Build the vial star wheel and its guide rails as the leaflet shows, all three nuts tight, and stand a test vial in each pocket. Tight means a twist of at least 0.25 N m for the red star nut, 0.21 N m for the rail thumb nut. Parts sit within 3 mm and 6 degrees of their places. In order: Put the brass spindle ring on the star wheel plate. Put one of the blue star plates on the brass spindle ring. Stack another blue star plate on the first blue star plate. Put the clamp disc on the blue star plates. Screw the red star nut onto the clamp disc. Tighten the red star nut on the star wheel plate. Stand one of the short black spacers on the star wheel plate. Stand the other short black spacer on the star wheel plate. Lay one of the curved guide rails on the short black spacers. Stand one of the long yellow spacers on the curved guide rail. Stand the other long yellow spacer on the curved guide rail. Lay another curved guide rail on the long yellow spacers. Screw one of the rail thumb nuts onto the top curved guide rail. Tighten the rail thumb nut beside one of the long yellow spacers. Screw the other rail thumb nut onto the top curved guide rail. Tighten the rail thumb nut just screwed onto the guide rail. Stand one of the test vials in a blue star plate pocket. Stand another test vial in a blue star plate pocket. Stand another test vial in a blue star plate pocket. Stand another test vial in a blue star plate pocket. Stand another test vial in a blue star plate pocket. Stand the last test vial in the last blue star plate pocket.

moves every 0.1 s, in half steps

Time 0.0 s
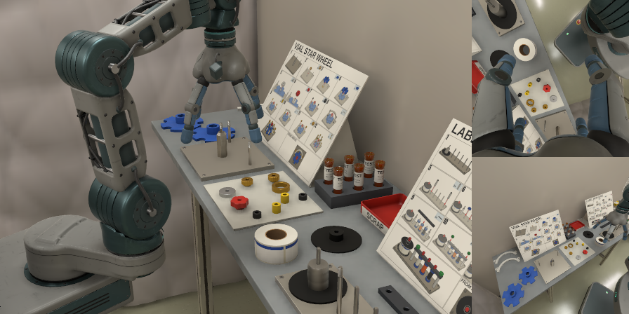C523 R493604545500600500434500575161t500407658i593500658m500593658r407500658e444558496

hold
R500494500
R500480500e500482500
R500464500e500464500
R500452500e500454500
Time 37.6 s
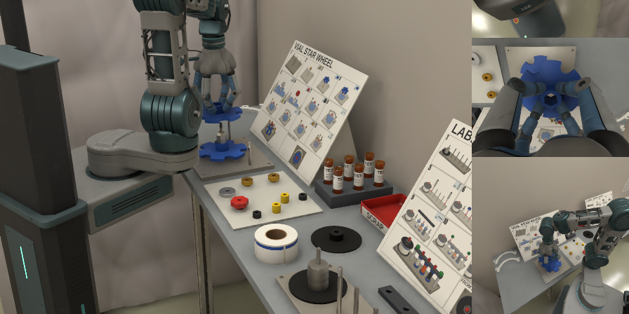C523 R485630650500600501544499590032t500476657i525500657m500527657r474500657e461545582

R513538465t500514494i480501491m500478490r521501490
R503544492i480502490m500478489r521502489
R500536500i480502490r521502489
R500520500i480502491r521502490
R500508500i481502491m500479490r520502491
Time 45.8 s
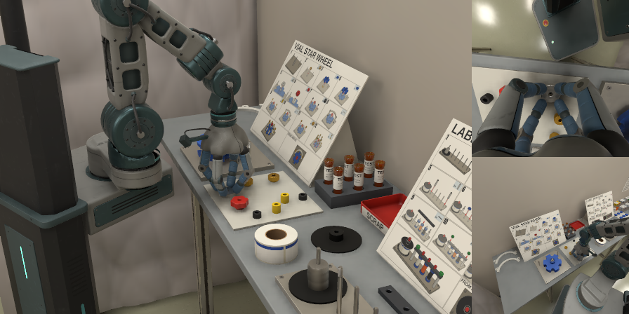C523 R491659588500600500534500594027t500477657i523500657m500523657r477500657e443545565

Rt500506498i490500496m500489496r511500496
R500500500t500507498i490500497m500490497
R500490500t500506498i491500497m500491497r509500497
R498476502t500506498i490500496m500490496r510500496
R499462528
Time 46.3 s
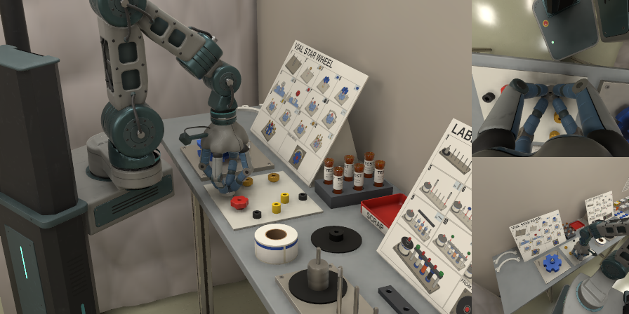C523 R491657588500600500534500594020t500480656i520500656m500519656r481500656e441545565

R496452563500502500500
R496446589500504502500
R496442601500506502500e519498510
R494440605500506500500
R492440603500506500500
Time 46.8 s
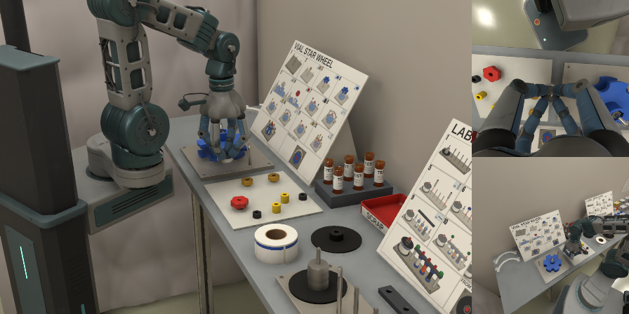C523 R490643609501600499538500592020t500480656i520500656m500519656r481500656e444545565

R496440607502506502500
R494444607502506502500
R490456607500506500500
R490472605500506500500
R494490581
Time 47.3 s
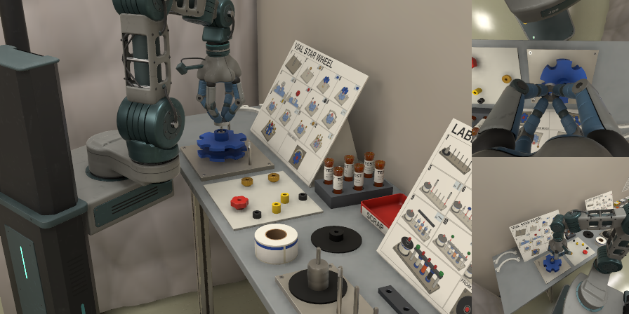C523 R488630637500600499543500590020t500481656i520500656m500519656r481500656e455545576

R494504545
R498510516
R499512506
R500510502
hold
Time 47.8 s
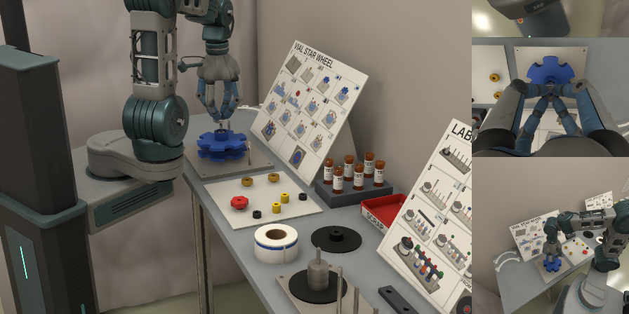C523 R487632643500600500544500590020t500481656i520500656m500519656r481500656e458545581

hold
hold
hold
R500502500
R500506500
R500510500
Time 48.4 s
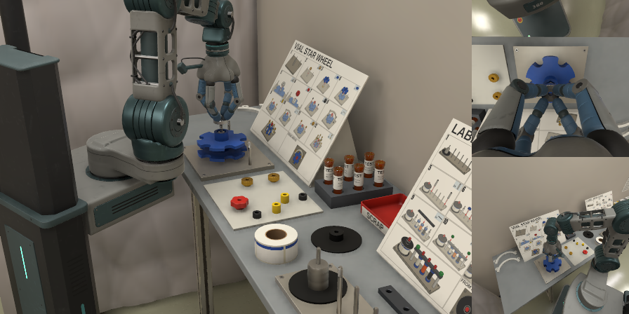C523 R487633643500600500543500590020t500481656i520500656m500519656r481500656e458545581

R500512500
R500512498
R500510500
R500510500
R500512500
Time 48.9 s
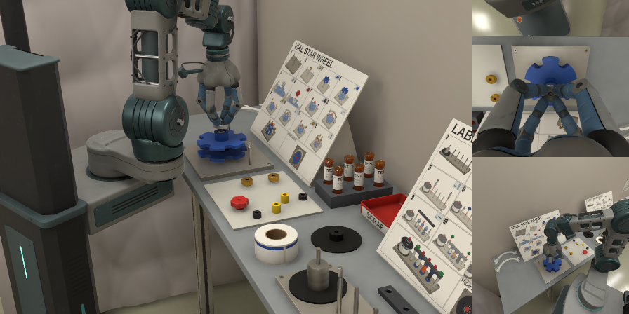C523 R487636643500600500543500590020t500481656i520500656m500519656r481500656e458545582

R500512500
R500512500
R500512500
R500512500
hold
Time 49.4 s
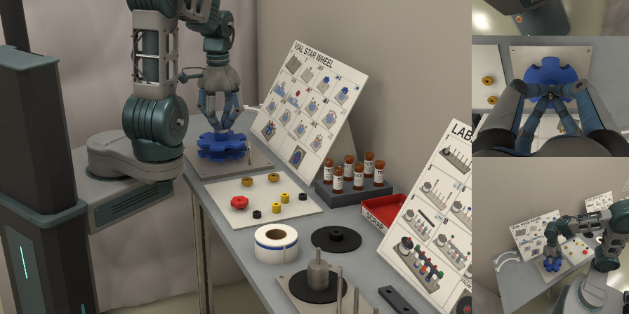C523 R487640643500600500543500590020t500481656i520500656m500519656r481500656e459545583

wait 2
Rt500505498i492500496m500491496r508500496
Rt500498499i499500498m500499498r500500498
Rt500488501i511500501m500512501r488500501
Rt500482501i517500501m500518501r482500501
Ri517500502m500518502r482500502
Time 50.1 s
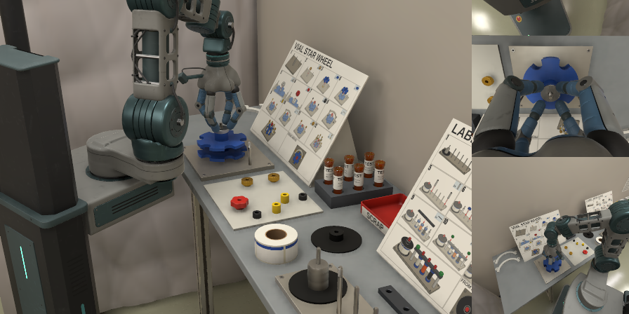C523 R487639643500600500543500590044t500467657i530500657m500530657r470500657e459545583

Rr489500501
hold
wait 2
R500498500
R500492500
R500484500
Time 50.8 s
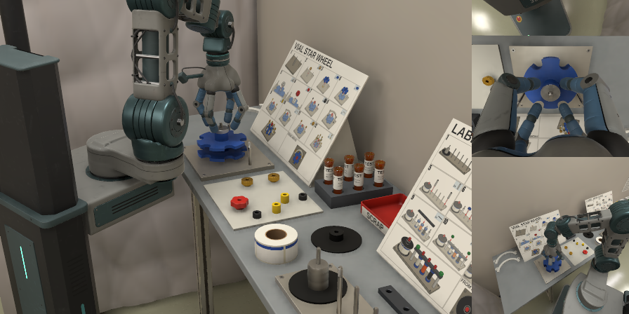C523 R487639643500600500543500590057t500462657i538500658m500538658r463500658e459545583

R505482489500498500500
R515486462500490500500
R525492429500482500500
R531502403500472500500
R530512391500464500500
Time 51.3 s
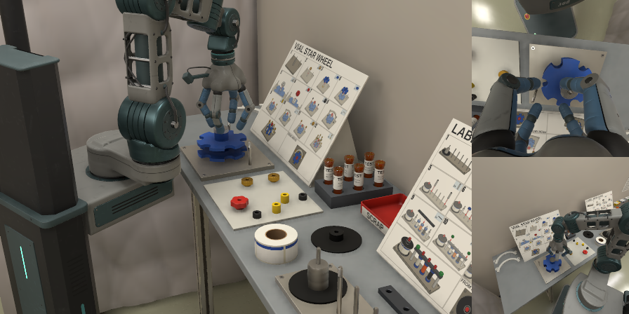C523 R491636633500600500535500594057t500462657i538500658m500538658r462500658e454545574

R523522385500460500500
R517530384498460500500
R513536384498460500500
R509536387498462498500
R509536387498464498500
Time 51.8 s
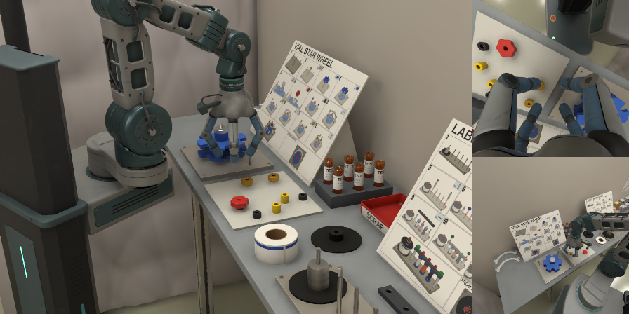C523 R496644600500600501497499600057t500462657i538500658m500538658r462500658e443545565

R509534385498466498500
R511532384498468500500
R512528392498474500500
R509524421
R507516451498496498500
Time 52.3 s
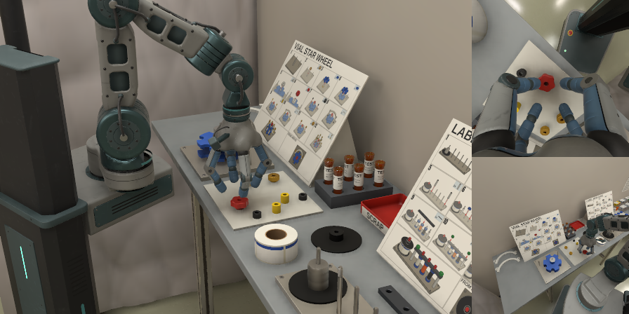C523 R498652573499600501473499596057t500462657i538500658m500538658r462500658e441545564

R504512480
R501508494
hold
hold
hold
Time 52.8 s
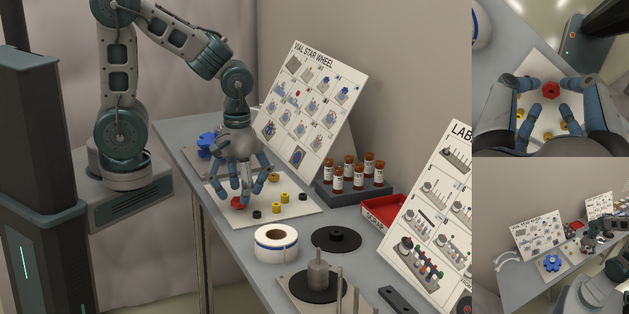C523 R499654570500600500473500596057t500462657i538500658m500538658r462500658e442545564

R500502500
R500506500
R500510500
R500510500
R498510500
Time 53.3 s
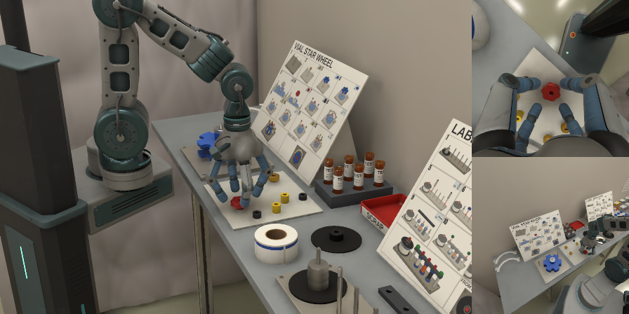C523 R499656570500600500473500596057t500462657i538500658m500538658r462500658e443545564

R498512500
R500512500
R500512500
R500512500e506506495
R500512500
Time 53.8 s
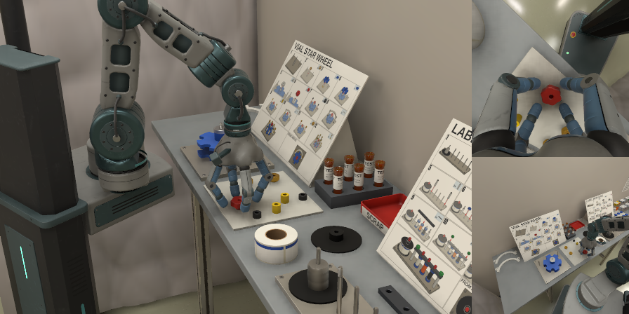C523 R499659570500600500473500596057t500462657i538500658m500538658r462500658e445545564

R498510500
hold
hold
hold
Rt500508500i491500500m500491500r509500500
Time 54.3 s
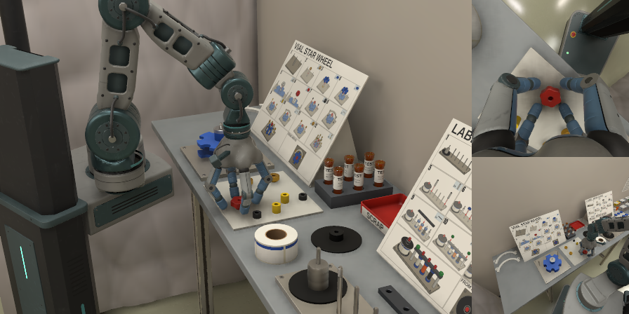C523 R499660570500600500473500596056t500463657i538500658m500538658r463500658e446546564

Rt500511500i488500500m500488500r512500500
Rt500511500i488500500m500488500r513500500
Rt500501500i497500499m500497499r503500499
Rt500504498i491500496m500491496r509500496
Rt500510495i483500492m500483492r517500492
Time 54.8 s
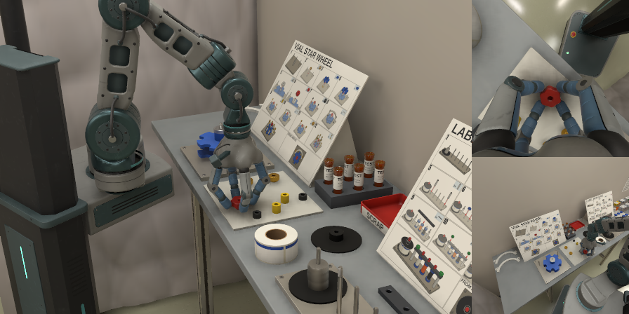C523 R499660570500600500473500596038t500472657i528500657m500528657r472500657e446546564

Rt500514493i478500489m500478489r523500489
Rt500513494m500479490
R500496500r521500490
R500486500
R499472512502492500500
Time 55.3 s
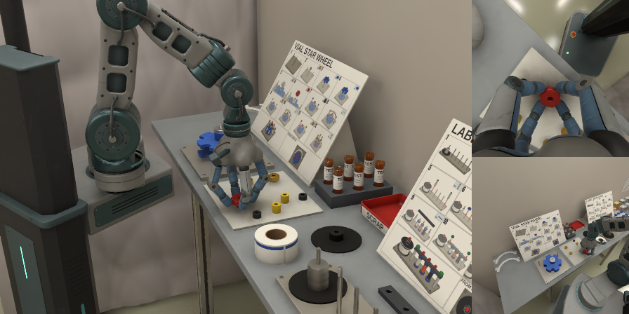C523 R499658570500600500472500596035t500473656i527500657m500527657r473500657e445546563

R493464549500470500500
R486458588500448500500
R483454612500428500500
R481452618500416500500
R481452618500408502500
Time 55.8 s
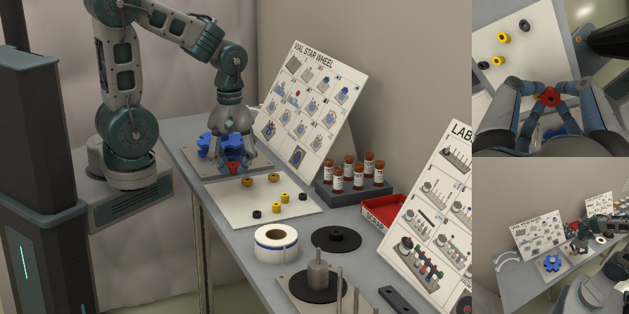C523 R495646594501600500424501566035t500473656i527500657m500527657r473500657e440545564

R481450616500406502500
R483450614500404502500
R482452610500404502500
R482458608502406502500
R482464608502406500500
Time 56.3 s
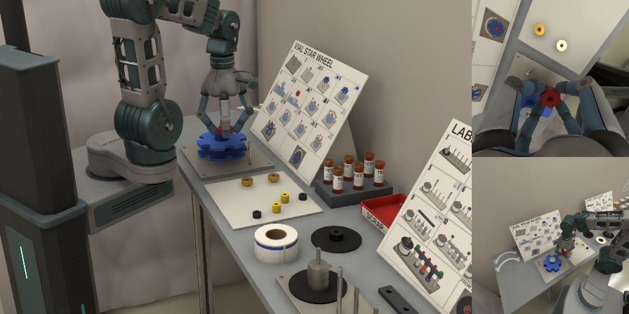C523 R491635621500600500400500493035t500473656i527500657m500527657r473500657e449545568

R483472612500408500500
R484482604500418500500
R489498573500452502500
R493508537502484502500
R497512514
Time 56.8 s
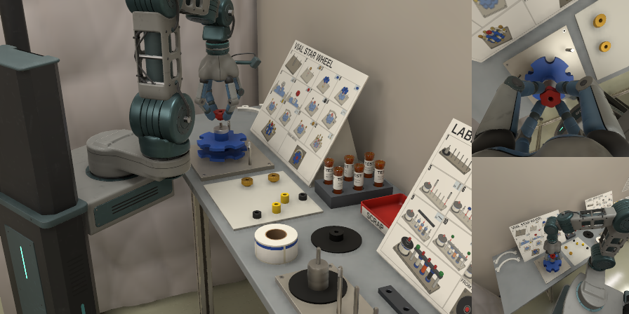C523 R487632643500600500419500441035t500473656i527500657m500527657r473500657e459545580

R500512504
hold
hold
R500500500
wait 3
R500502500
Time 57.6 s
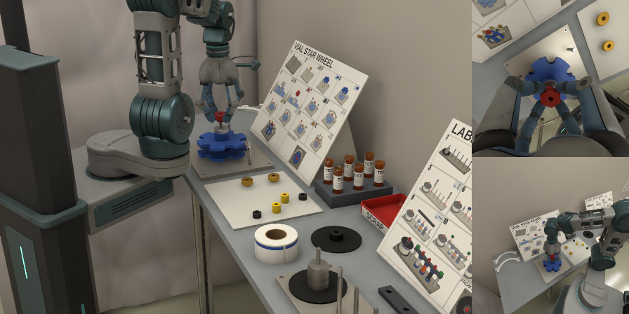C523 R487634643500600500419500442035t500473656i527500657m500527657r473500657e459545581

R502504500
R502506500
R500508500
R498512498e494502505
R500512498
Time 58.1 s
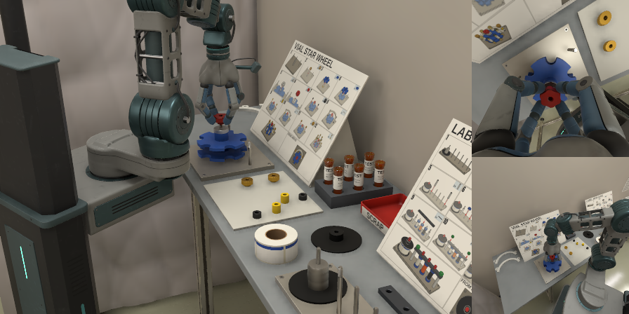C523 R487636643500600500419500442035t500473656i527500657m500527657r473500657e459545581

R500512498
R502510500
hold
R500500500t500511496i480500491m500479490r522500489
hold
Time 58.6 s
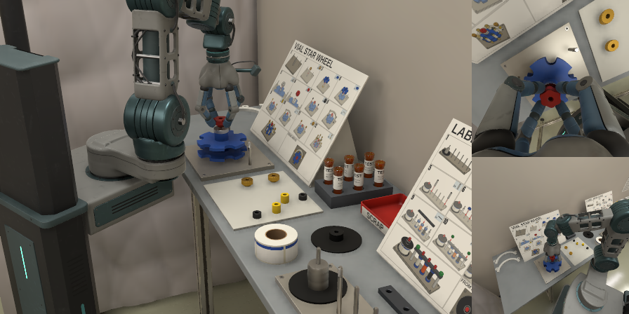C523 R487637643500600500419500442036t500473656i527500656m500527657r473500657e459545582

hold
hold
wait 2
R502500498500514498500
R502500498500536500500
R502500498500572500500
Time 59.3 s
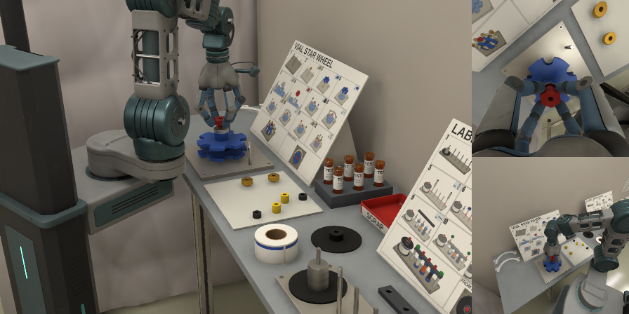C523 R487637643500600501410500457036t500473656i527500657m500527657r473500657e459545582

R502500498500606500500
R502500498500622500500
R502500498500626500500
R502500498500626500500
R502500498500626502500e492504505
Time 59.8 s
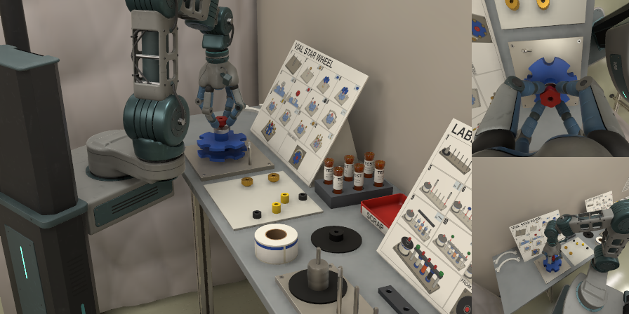C523 R487637643501600500419500559036t500473656i527500657m500527657r473500657e459545582

R502500500500626502500
R502500498500626500500
R502500500500626500500
R502500498500626500500
R502500498500624500500
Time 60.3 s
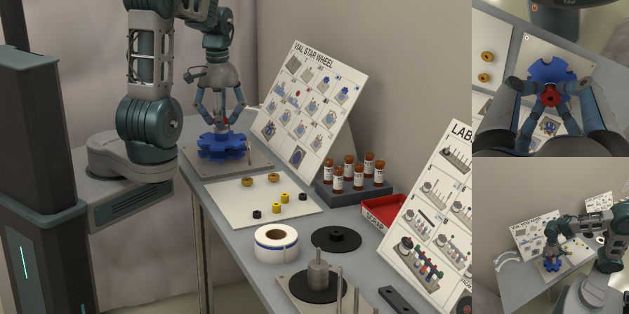C523 R487637643500600500518500598036t500473656i527500657m500527657r473500657e457546583

R502500500500624502500e492506501
R502500500502626500500
R502500498502626500500
R502500500500626500500
R502500500500624500500
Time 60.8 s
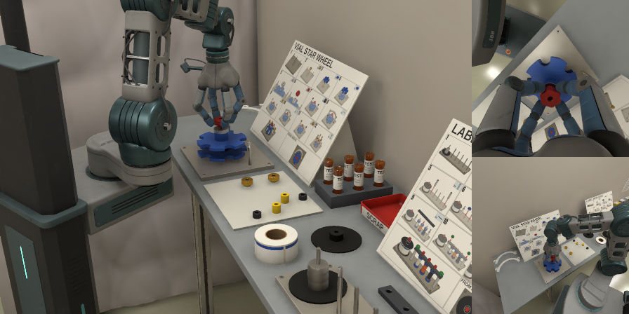C523 R487637643500600500596500527036t500473656i527500657m500527657r473500657e456547583

R502500500500624500500
R502500500502626500500
R502500500502626500500
R502500498500624500500
R502500500500624500500
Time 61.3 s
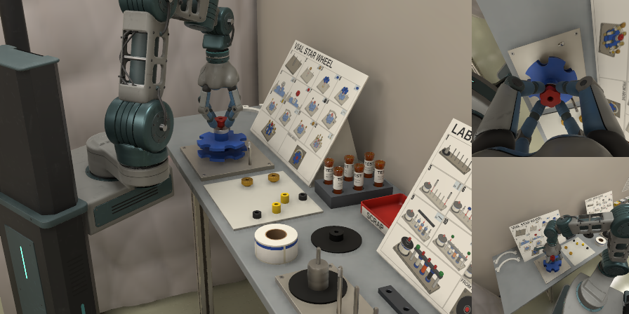C523 R487637643500600500567500425036t500473656i527500657m500527657r473500657e455547583

R502500500500626500500
R502500498500626500500
R502500498500616500500
R502500498500574500500
R502500498500530500500
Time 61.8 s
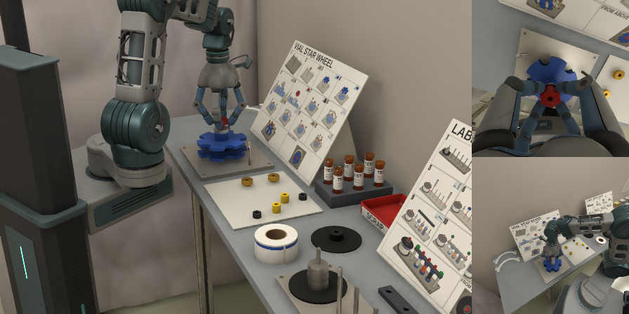C523 R487637643500600500484500401036t500473656i527500657m500527657r473500657e454548583

hold
hold
Rt500509496i484500493m500484493r516500492
R502500498500496500500t500503499i495500498m500495498r506500498
R502500498500486500500t500499500i501500500m500501500r499500500
R502500500500470500500t500497500i503500500m500503500r497500500
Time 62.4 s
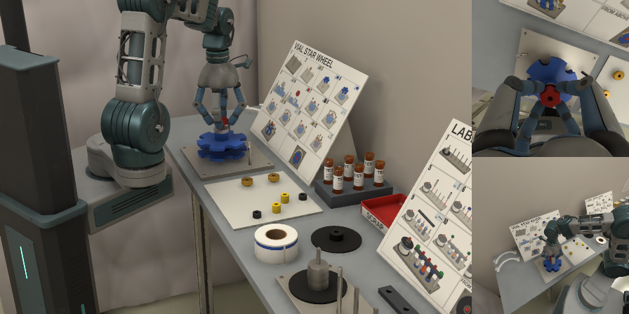C523 R487637643500600500489500401039t500471657i529500657m500529657r471500657e454548583

R502500500500434500500t500496500i505500500m500505500r496500500
R500500500500400500500i504500500m500504500
R500500500500382500500
R500500500500380498500t500499500i502500500r498500500
R500500500500380498500t500498500i502500500m500502500r498500500e500500500
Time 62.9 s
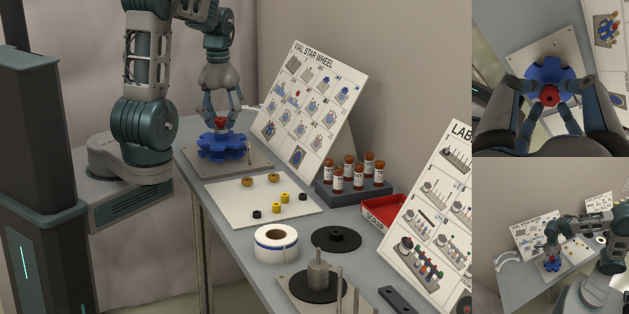C523 R487637643500600501573500431046t500468657i533500657m500533657r467500657e456546583

R500500500500380500500r498500500
R500500500500380500500t500498500r498500500
R500500500500380500500t500499501
R500500500498382500500t500499501
R500500500498382500500
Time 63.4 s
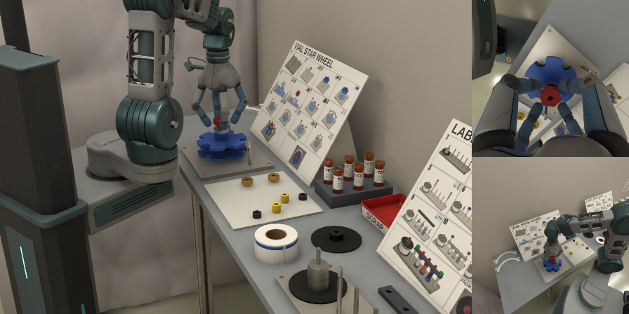C523 R487637643500600500595500531050t500465657i534500657m500534657r465500657e457546582

R500500500500380500500
R500500500500380500500
R500500500500380498500
R500500502500380498500
R500500500500380500500
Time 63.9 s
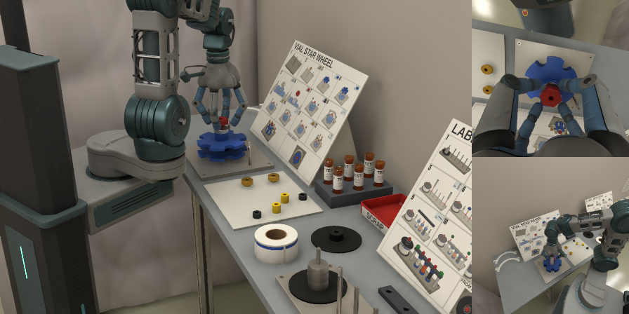C523 R487637643500600501516499599051t500465658i534500657m500534657r465500657e459545582

R500500500498382500500e498500504
R500500500498382498500
R498500500500380498500
R500500500500380500500
R500500500500380500500
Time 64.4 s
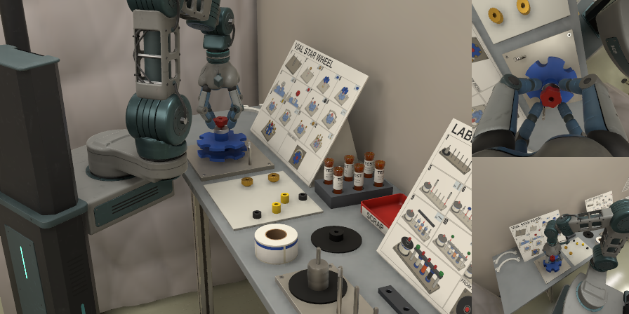C523 R488637643500600500421500561051t500465658i534500657m500534657r465500657e459545582

R500500500500380500500
R500500500500380500500
R500500500500382498500
R500500500500382498500
R500500500500380500500
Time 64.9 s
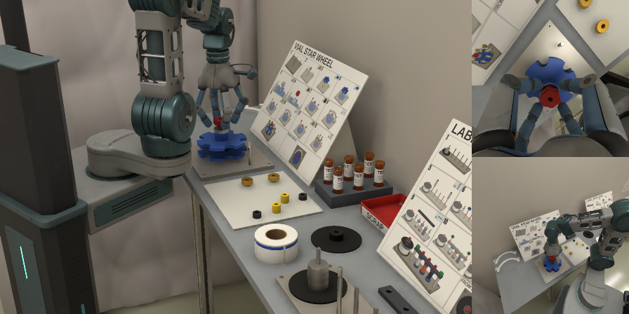C523 R487637643500600500409500459051t500465658i534500657m500534657r465500657e460545582

R500500500500388500500
R500498500500428500500
R500500500500472498500
hold
hold
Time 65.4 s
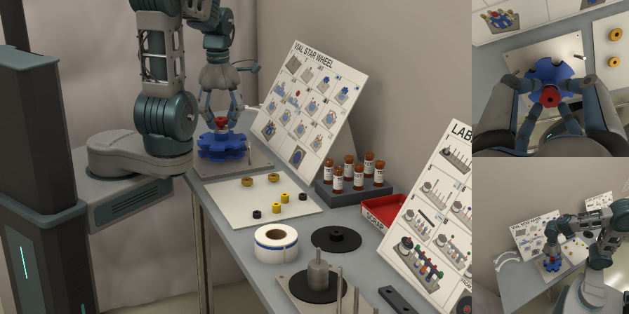C523 R488637643500600500434500425051t500465658i534500657m500534657r465500657e460545582

hold
Rt500505500i496500500m500496500r504500500
R500500500500502500500
Rt500505500r504500500
R500500500500506500500t500505500i496500500m500496500r504500500
R500500500500518500500r504500500
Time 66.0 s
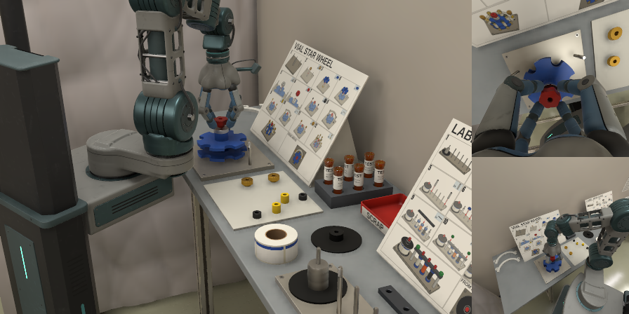C523 R487637643500600500433500426041t500471658i530500657m500530657r469500657e460545582

R500500500500536500500t500501500i496500501m500496501r499500500
R500500500500570500500t500503498i498500499m500497499r504500498
R500500500500600502500t500506497i493500497m500492497r509500496
R500500500500616502500t500510496i489500495m500487494r515500494e492502503
R500500500500620500500i489500495r514500495
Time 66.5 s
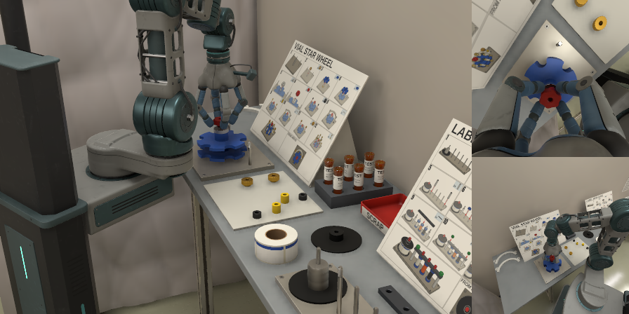C523 R487638643500600500401500485037t500473657i527500657m500529657r471500657e460545582

R500498500500620498500t500508497
R500498502500620500500
R500498502502620500500
R502498502502620500500
R502498502500620500500
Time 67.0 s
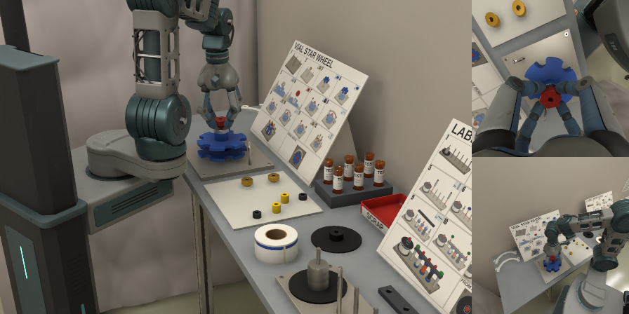C523 R487638643500600500440500580037t500473657i527500656m500529657r471500657e459545582

R502498502500620500500
R502498502500620500500
R504498500502620500500e492504501
R504498500502620500500
R504498500502620500500
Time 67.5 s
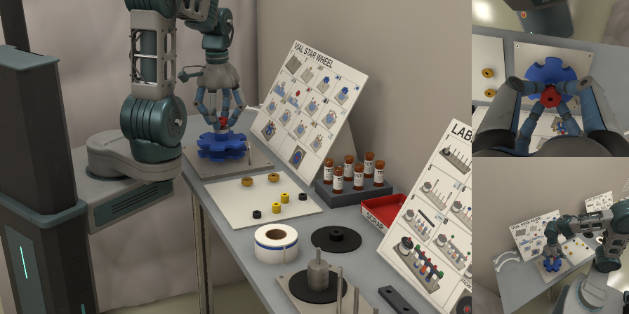C523 R487638643501600500542500591037t500473657i527500656m500529657r471500657e458545582

R504498500500620502500
R504498500500622500500
R504498498500622500500
R504498498500620500500e490506499
R504498498502620500500
